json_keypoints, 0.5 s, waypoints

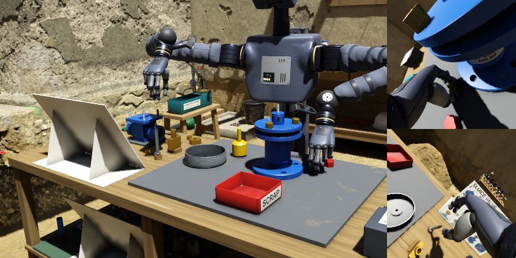R 540 -292 248, 0 0 -100, 100 9 0, 52, tips 15 13 124, 24 80 125, 6 80 125, -10 40 66, -21 39 59. L 485 255 29, 0 0 -100, -100 -7 0, 15, tips 16 -32 124, 24 -62 125, 7 -63 124, -10 -43 56, -22 -42 51. Camera 1776 532 536, -84 -47 -27, -48 88 -5
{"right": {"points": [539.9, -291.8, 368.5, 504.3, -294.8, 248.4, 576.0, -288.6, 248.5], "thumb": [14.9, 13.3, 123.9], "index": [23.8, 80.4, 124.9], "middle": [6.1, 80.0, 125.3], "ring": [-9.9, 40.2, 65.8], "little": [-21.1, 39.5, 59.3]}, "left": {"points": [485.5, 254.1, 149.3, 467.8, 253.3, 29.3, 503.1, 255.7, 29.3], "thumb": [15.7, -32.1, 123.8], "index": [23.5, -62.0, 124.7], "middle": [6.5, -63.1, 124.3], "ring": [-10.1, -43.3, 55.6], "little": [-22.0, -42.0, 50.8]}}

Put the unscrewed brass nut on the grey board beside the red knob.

{"right": {"points": [540.0, -292.0, 368.5, 504.6, -295.0, 248.4, 575.8, -288.8, 248.6], "thumb": [14.9, 14.2, 123.9], "index": [23.7, 80.6, 124.9], "middle": [6.1, 79.5, 125.2], "ring": [-9.9, 40.2, 65.7], "little": [-20.8, 39.5, 59.3]}, "left": {"points": [485.5, 254.4, 149.2, 465.8, 253.5, 29.2, 505.1, 256.1, 29.1], "thumb": [15.9, -29.5, 123.9], "index": [23.4, -64.7, 124.7], "middle": [6.5, -65.7, 124.5], "ring": [-10.4, -42.7, 55.8], "little": [-21.6, -42.0, 50.8]}}
